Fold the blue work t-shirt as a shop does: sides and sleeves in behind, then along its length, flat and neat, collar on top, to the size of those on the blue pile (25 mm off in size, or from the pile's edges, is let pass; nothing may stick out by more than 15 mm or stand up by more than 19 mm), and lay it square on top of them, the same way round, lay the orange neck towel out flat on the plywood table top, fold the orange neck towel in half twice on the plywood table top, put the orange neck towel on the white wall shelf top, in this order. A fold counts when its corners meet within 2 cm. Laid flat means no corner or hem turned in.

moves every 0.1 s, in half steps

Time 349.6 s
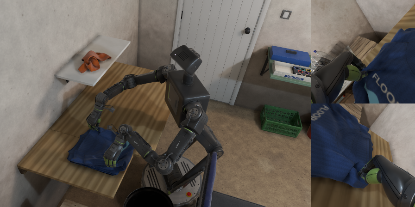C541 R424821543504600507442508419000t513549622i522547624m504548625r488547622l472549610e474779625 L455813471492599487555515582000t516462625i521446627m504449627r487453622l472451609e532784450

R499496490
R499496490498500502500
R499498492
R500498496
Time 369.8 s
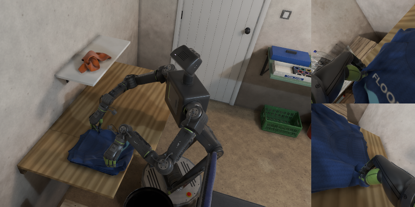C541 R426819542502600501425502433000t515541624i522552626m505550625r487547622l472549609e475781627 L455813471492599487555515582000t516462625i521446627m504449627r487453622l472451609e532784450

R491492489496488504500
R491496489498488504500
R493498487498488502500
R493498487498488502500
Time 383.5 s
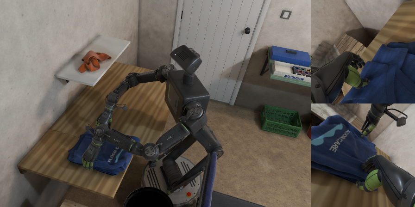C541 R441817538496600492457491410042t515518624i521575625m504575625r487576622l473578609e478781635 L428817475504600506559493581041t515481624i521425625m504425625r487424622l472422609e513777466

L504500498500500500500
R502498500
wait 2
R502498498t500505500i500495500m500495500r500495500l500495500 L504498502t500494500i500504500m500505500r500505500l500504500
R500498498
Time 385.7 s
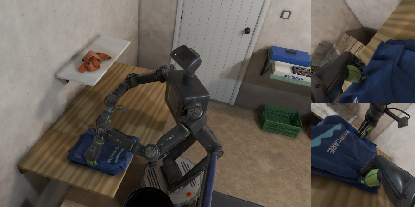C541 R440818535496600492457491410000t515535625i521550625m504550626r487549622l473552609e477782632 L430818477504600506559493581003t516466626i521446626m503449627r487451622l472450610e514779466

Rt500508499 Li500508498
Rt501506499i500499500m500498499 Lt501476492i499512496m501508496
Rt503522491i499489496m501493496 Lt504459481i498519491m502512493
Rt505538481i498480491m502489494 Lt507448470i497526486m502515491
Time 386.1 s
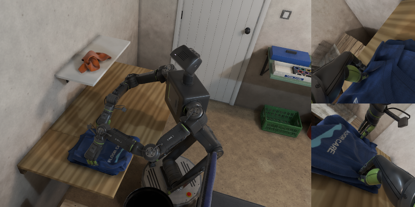C541 R440818535496600492457491410000t515537625i522551626m504548626r487547622l473549609e477782632 L430818477504600506559493581001t515466626i521448626m503450627r487453622l472451610e514778466

Rt507547471i496474486m502486492 Lm503516491
Ri496474486
hold
Li497528485
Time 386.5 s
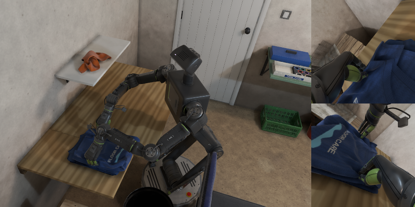C541 R440818535496600492457491410000t515540625i522550625m503547626r487547622l473549609e477782632 L430818477504600506559493581001t516464626i521448626m503449627r487453622l472451610e514778466

Rt507546472 Lm503517490
Lt506450470
R500498502 L500496500
R498494502 L498494500
R496490502 L496492502498500502500
R496490504498502500500 L494490501
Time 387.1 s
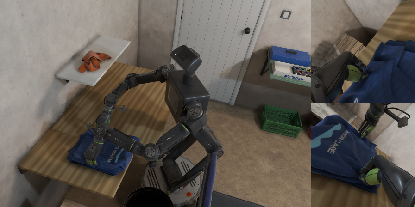C541 R439817536496600492457491410000t515540625i522550626m503548626r487547622l473549609e477781633 L429817477504600505559494581001t516464626i522447626m503449627r487453622l472451610e514778467

R496488504 L494488501498502502500
R496488504 L494486501498502504500
R496488504500500502500 L494486503496502504500
R496488504 L494488501
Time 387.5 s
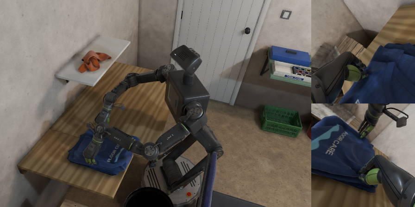C541 R437815536496600491456490411000t515540625i522550626m503548626r487547622l473549609e477781633 L427815478502600503560497580000t516464626i522447626m503449627r487453622l472451610e513777467

R498490502498500500500 L496490502498500502500
R498492502 L498492502
hold
hold
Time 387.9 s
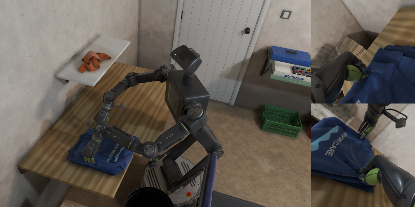C541 R437813537496599491456490411000t515540625i522550626m503548626r487547622l473549609e477780634 L426814478501600502560498580000t516464626i522447626m503449627r487453622l472451610e512776468

hold
hold
hold
L504498498
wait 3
R502496502500500502500 L500496500
R500494504498500502500 L496492500498502502500
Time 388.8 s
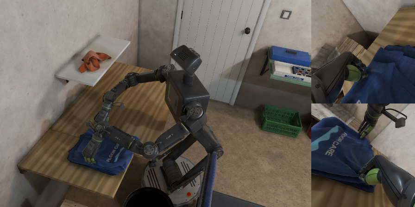C541 R437813537495599490456489411000t515540625i522550626m503548626r487547622l473549609e477780634 L426814478501600502560498580000t516464626i522447626m503449627r487453622l472451610e512776468

R497492506496500502500 L492488499
R497490508496500504500 L488486499496502504500
R495488510496500504500 L486486500496502504500
R493490509496500504500 L484488502496502504500
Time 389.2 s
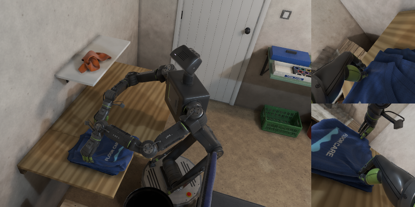C541 R435812538493599487457486411000t515540625i522550626m503548626r487547622l473549609e477780636 L424811478499600499561501579000t516464626i522447626m503449627r487453622l472451610e511775469

R491494509496500504500 L484492502496502504500
R489496509496500504500 L483496504496502504500
R489496507496500502500 L483498504
R487496507496500502500 L483498506498502502500
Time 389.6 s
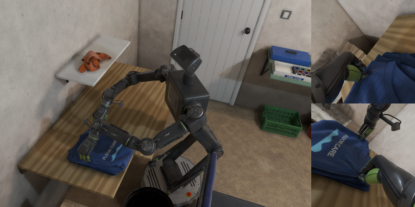C541 R433811540492598484457482412000t515540625i522550625m503548626r487547622l473549609e478780638 L419811478498600496562504578000t516464626i522447626m503449627r487453622l472451610e508773472

R485498506 L483498506
R485498506498500502500 L483498504500502502500
R485498506498500502500 L481498506500502502500
R485498506496500502500 L481498506498502504500
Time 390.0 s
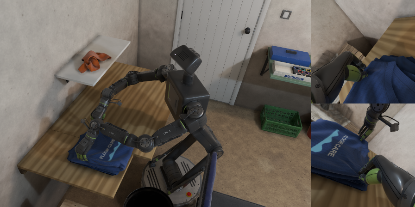C541 R429811542490598482457480412000t515540625i522550625m503548626r487547622l473549609e478779639 L415811480497600496563505577000t516464626i522447626m503449627r487453622l472451610e506771476

R485500504 L483498506
R485500504 L485498504
R490498503498500502500 L490498503500502502500
R494498503 L494498501
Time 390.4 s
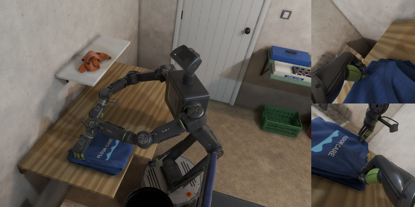C541 R425811543490597480458478412000t515540625i522550625m503548626r487547622l473549609e478779639 L411811481495600495564507577000t516464626i522447626m503449627r487453622l472451610e504770480

L498498500
hold
hold
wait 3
R498498500 L500498500
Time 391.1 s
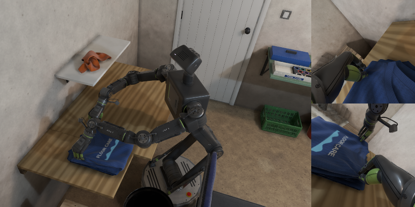C541 R425811543490597480458477412000t515540625i522550625m503548626r487547622l473549609e479780639 L410811481495600495564507576000t516464626i522447626m503449627r487453622l472451610e504769481

R494498499 L496498502
R492498501 L491498505498502500500
R490498501 L489500505
R488500501 L489502505
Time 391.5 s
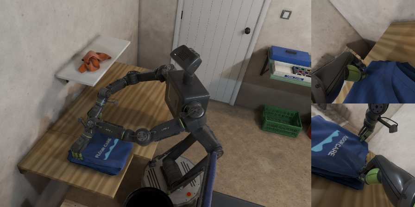C541 R423812543490597480457477412000t515540625i522550625m503548626r487547622l473549609e478779638 L408811482495600494565508576000t516464626i522447626m503449627r487453622l472451610e502768484

R488502501500500500500 L489502505
R488502499 L489502505498502502500
R490502499 L491502505e490482521
R492504497500500498500 L493506505e490482521
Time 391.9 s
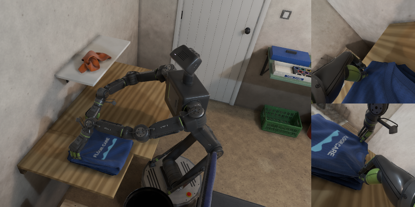C541 R420813543490597480458477412000t515540625i522550625m503548626r487547622l473549609e477779637 L405813484495600493565509575000t516464626i522447626m503449627r487453622l472451610e500765489

R492506497502500498500 L495506506e491486523
R494508495 L497510506500502500500e493490523
R494508495502500500500 L497510506
R498508496 L500508502500502500500
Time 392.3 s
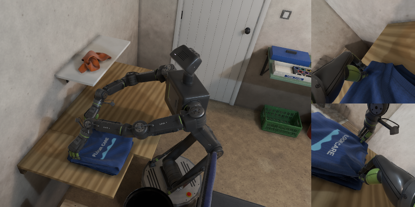C541 R418815543491598481457479412000t515540625i522550625m503548626r487547622l473549609e477780634 L403815485495600493566509575000t516464626i522447626m503449627r487453622l472451610e499763493

R498506498 L502506502
R500502498
L504498500
hold
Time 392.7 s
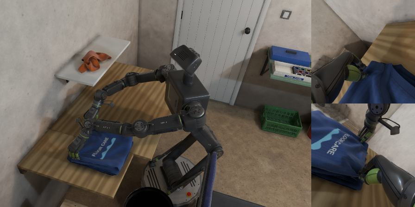C541 R417816543491598481457479412000t515540625i522550625m503548626r487547622l473549609e477780634 L403816485495600493566509574000t516464626i522447626m503449627r487453622l472451610e499763495

hold
hold
hold
L506498499
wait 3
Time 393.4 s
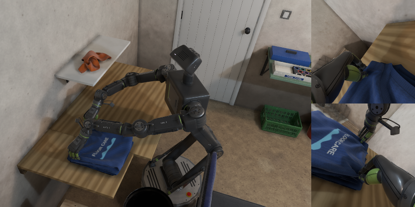C541 R417816543491598481457479412000t515540625i522550625m503548626r487547622l473549609e477780634 L403816485495600493566509574000t516464626i522447626m503449627r487453622l472451610e499763494

R504498500t506541476i497478488m502490493r500502500l499502500 L504498496t505455475i497525488m502514492r500498500l500498500
R506498505t503520490i499497498m501503497r500508500l498508501 L503496494t502476489i498509495m501500497r499489501l499493501
R506498505t501493498i499513500m500516500r499518500l498520501 L501496494t499503498i499490499m500489497r500480500l499481501
R504500504t500482500i499518500m500519501r500519500l499518500 L500496496t499514499i500483499m499485499r500480500l500483500e497486512
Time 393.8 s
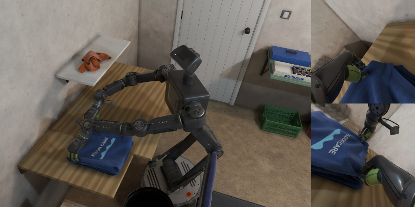C541 R418816543491598481457479412001t515541622i521557626m503557625r487559622l471562611e477780635 L402816485495600493566508574005t516463624i521442626m504442625r487439622l471439611e498762496

R504500504t500477501i499518498m501518500l501512499 L500496496t499517500i500483499m500484499r501487499l501488499e497486510
R506500505t500484501i500512499r501508500l501507499 L503494492t499515500m500488500r501493499l501494499e497490512
R506498505t500495501i500504500m501504500l501504499 L503494494t500505500i500497500m500495500l501495499e500492518
R506498505t500501500i500499500 L503496494t501500500
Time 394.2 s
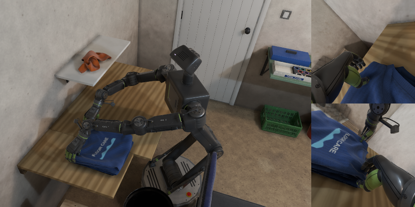C541 R418816545491598481457479412035t515522624i521572625m504571625r488570622l472572609e477780636 L401816483495600493566509574035t515479624i521428625m504429625r488429621l473429609e498760497

R506498503i500498500 L503498494t500498500i500502500m500501500e495486542
R506498503t500501500i500499500l500501500 L504496496l500499500e496482552
L506496497e500488534
hold
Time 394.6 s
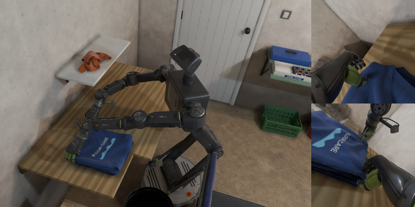C541 R419817545491598481457479412033t515523624i521571625m504571626r488571622l472573609e478780637 L401816483495600493566509574032t515477624i521430625m504429625r488429621l473427609e497757506

hold
R502496498
hold
hold
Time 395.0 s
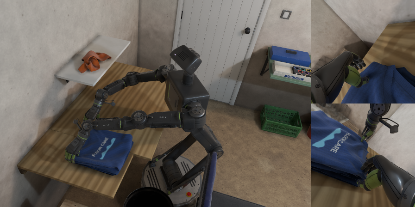C541 R419816545491598481457479412033t515523624i521571625m504571626r488571622l472573609e478780637 L401816483495600493566509574032t515477624i521430625m504429625r488429621l473427609e497757506

R504492498 L504490500500500502500e505512456
R506486499 L510484499e512526413
R508482497498502502500 L523484494498502502500e512526409
R513478495 L523474494e518512432
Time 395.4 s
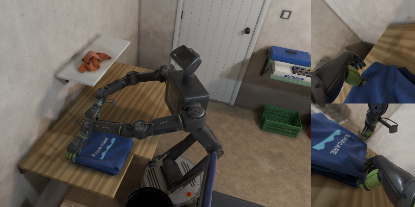C541 R419814545490598480457478413033t515523624i521571625m504571626r488571622l472573609e478780637 L403813482493599492567511574032t515477624i521430625m504429625r488429621l473427609e499761491

R512476497498502502500 L520474498498502504500
R510478499 L520476500498502504500
R508482499498502502500 L516478500
R508484497 L512484497500502502500
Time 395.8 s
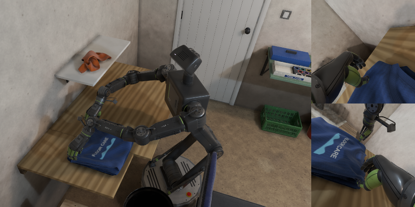C541 R421810545489597479456476413033t515523624i521571625m504571626r488571622l472573609e478779639 L406809482491599490567514573032t515477624i521430625m504429625r488429621l473427609e501762481

L508490499
R502494498 L506496499500500500500
hold
hold
hold
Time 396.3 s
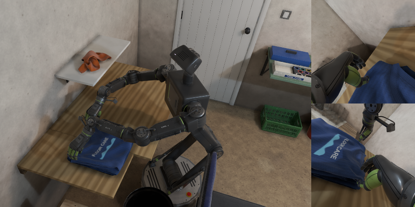C541 R421809545489597479456476413033t515523624i521571625m504571626r488571622l472573609e478779639 L406808482490599490567514572032t515477624i521430625m504429625r488429621l473427609e502762480

hold
R504498498 L502496498
L500496498
R504498498
hold
L504498500
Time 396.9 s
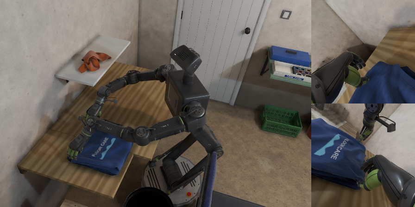C541 R422809544489597479456476413033t515523624i521571625m504571626r488571622l472573609e478779639 L406808482490599490568514572032t515477624i521430625m504429625r488429621l473427609e501762480

hold
R504496496 L508496499
R507494495500502500500 L515492496
R511490489502504498500 L525488491500502500500
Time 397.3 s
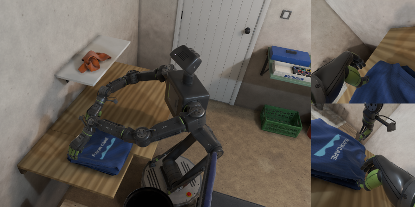C541 R422809544489597479455477414033t515523624i521571625m504571626r488571622l472573609e478779639 L407807482490599490568514572032t515477624i521430625m504429625r488429621l473427609e502762479

R516488486504504498500 L535484490
R520488482504504498500 L544482487500502500500
R524488479504506498500 L548480487500504500500
R525486477504508498500 L552482486
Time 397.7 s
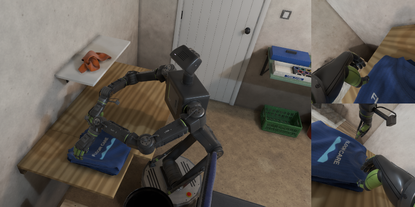C541 R426807540490598483451480415033t515523624i521571625m504571626r488571622l472573609e477778637 L417804479490599490569515571032t515477624i521430625m504429625r488429621l473427609e507763467

R524488479504508496500 L556484486500504498500e532500449
R524490479504506496500 L556488486500504498500e533500451
R525492477504504498500 L554492488e533502457
R522494478504506498500 L556498488502502500500e535502458
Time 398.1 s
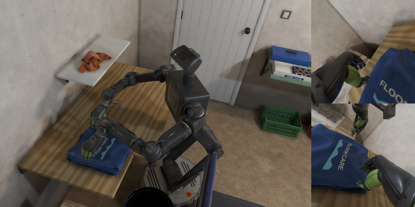C541 R431805535491599486447484417033t515523624i521571625m504571626r488571622l472573609e475779633 L428802476490599490571515569032t515477624i521430625m504429625r488429621l473427609e514764457

R524494479504506498500 L556498488500504500500e534504462
R525494477504504498500 L555498490500504498500
R525494477504504496500e490494477 L555498490
R522494478 L553498492
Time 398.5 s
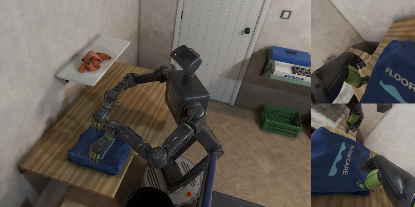C541 R436805531493599490444488418033t515523624i521571625m504571626r488571622l472573609e474778628 L440802474490599490572514568032t515477624i521430625m504429625r488429621l473427609e523765448

R520494482502504498500 L547496493500502500500
R518498486502504498500 L539498494
R513498489 L529498495
R509498493502500500500 L518498498
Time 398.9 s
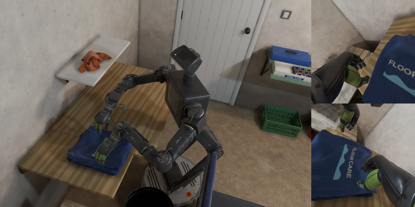C541 R439804527494599491442489419033t515523624i521571625m504571626r488571622l472573609e473778625 L447802472489599490573514567032t515477624i521430625m504429625r488429621l473427609e528765443

hold
hold
hold
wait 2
R500498504 L502498502
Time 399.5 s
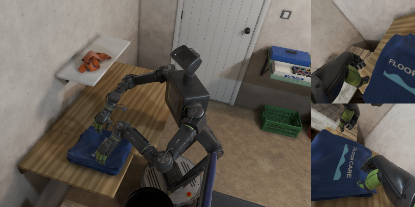C541 R439804527494599492442490419033t515523624i521571625m504571626r488571622l472573609e473778624 L448802472490599490573514567032t515477624i521430625m504429625r488429621l473427609e529765443

hold
hold
L502498502
hold
R504496502
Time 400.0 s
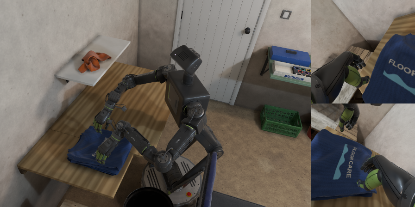C541 R439804528494599492442490419033t515523624i521571625m504571626r488571622l472573609e473778624 L448802473490599490573514567032t515477624i521430625m504429625r488429621l473427609e529765443

R512496503498500502500
R524494505496496502500
R538494504492494503500
R546494507489492505500
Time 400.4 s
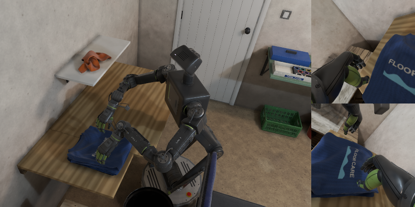C541 R445804528492599487445485418033t515523624i521571625m504571626r488571622l472573609e474780627 L448802473490599490573514567032t515477624i521430625m504429625r488429621l473427609e529765443

R553496508489490507500
R556496506489488507500
R556496506487488507500
R554498506487490507500
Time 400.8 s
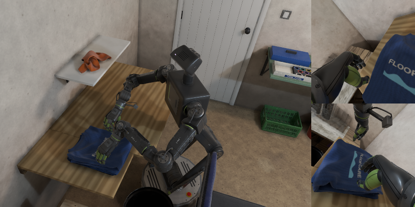C541 R456803529488597477453474416033t515523624i521571625m504571626r488571622l472573609e479783634 L448802473490599490573514567032t515477624i521430625m504429625r488429621l473427609e529765443

R552500506487490509500
R550502505485490508500
R550504505485492506500
R548506505485492506500
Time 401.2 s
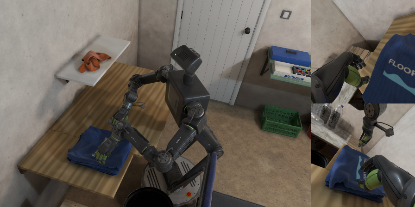C541 R467804530484593466460463416033t515523624i521571625m504571626r488571622l472573609e485788640 L448802473490599490573514567032t515477624i521430625m504429625r488429621l473427609e529765443

R542506503485492506500
R536508502487492505500
R528506501489494505500
R520504500494496503500
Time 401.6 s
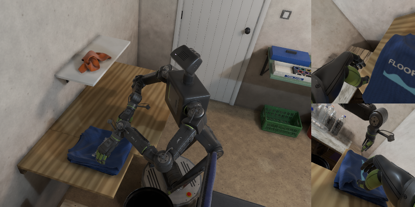C541 R473805530482589457466454418033t515523624i521571625m504571626r488571622l472573609e491792645 L448802473490599490573514567032t515477624i521430625m504429625r488429621l473427609e529765443

R512502501496498502500
hold
hold
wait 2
R502498500t515506500i501511501m500504501r500501500
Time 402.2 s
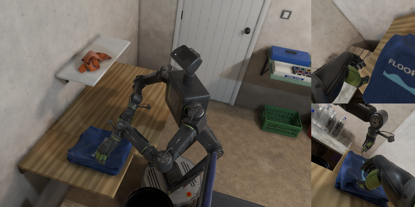C541 R474806530482588456467453418033t515523624i521571625m504571626r488571622l472573609e492793646 L448802473490599490573514567032t515477624i521430625m504429625r488429621l473427609e529765443

Rt539524493i503535497m500526504r499512502l499504500
Rt550544478i504555486m500550499r498535500l495517498
Rt537559462i505557474m500571479r496560485l491533490
Rt504561455i503535479m501555474r496557476l490540481
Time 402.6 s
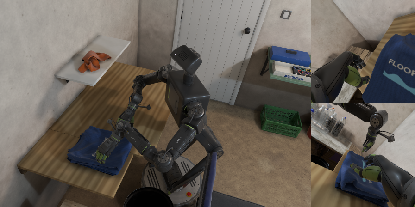C541 R474806530482588456467453418045t569563605i525625614m504622625r485606622l468590607e492793645 L448802473490599490573514567032t515477624i521430625m504429625r488429621l473427609e529765443

Rt492539468r498533481l494528483
Rt484519487i501506493m501510490l497514489
Ri501505494m500504496r499506494l498507493
R502500500t495502500r499505495l498505495
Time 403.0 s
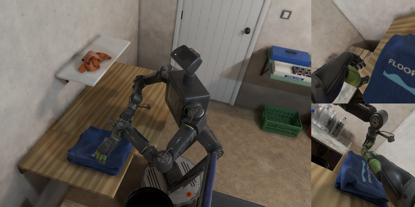C541 R474806530482588456467453418030t558603575i527642599m505653603r483640602l461619589e492793645 L448802473490599490573514567032t515477624i521430625m504429625r488429621l473427609e529765443

R502508502t498501500i500502498
R502520504m500501499r500502498
R501532506m500501498l500500499
R501542508l500501499
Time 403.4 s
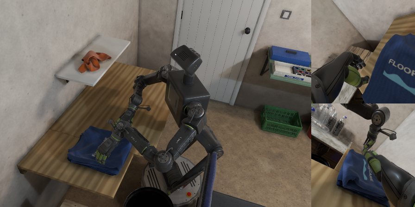C541 R474810530482588456467453418030t556604575i527644597m504654601r482645597l460623586e494794647 L448802473490599490573514567032t515477624i521430625m504429625r488429621l473427609e529765443

R501544508502498500500t501500500l500500499
R503544506m500501498
R503544506
R501542506
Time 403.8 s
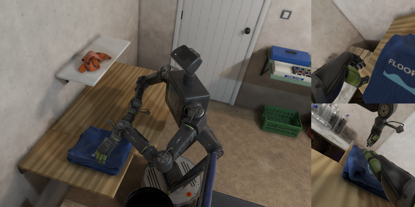C541 R474820532483589457467454418029t557603575i527644597m504651605r482645597l460623585e498796649 L448802473490599490573514567032t515477624i521430625m504429625r488429621l473427609e529765443

R501534506t499501500
R501526506m500503497
R502514504
Rt498501500m500503496
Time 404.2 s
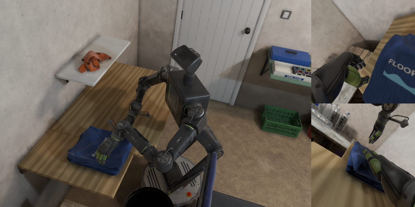C541 R474826533483588457467453418030t556604575i527644597m504653603r482645597l460623585e500797649 L448802473490599490573514567032t515477624i521430625m504429625r488429621l473427609e529765443

Rt499500500m500502497
Rm500500499
Rt501500500m500499501
Rm500499501
